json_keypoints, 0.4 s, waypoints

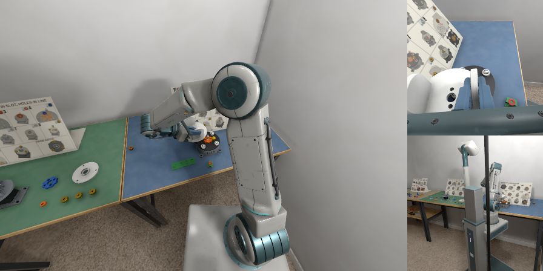R 447 198 176, 42 -72 -55, -86 -51 0, 10. Base. Head 2 48. Camera 3 153 643, 67 2 -74, 4 -100 0
{"arm": {"points": [396.5, 283.8, 242.5, 460.1, 205.2, 176.2, 434.5, 190.1, 176.2]}, "base": [0.0, 0.0, 0.000], "head": [0.035, 0.837]}

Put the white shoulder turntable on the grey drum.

{"arm": {"points": [415.9, 226.3, 221.6, 457.5, 136.6, 152.8, 438.6, 130.1, 152.8]}, "head": [0.034, 0.835]}
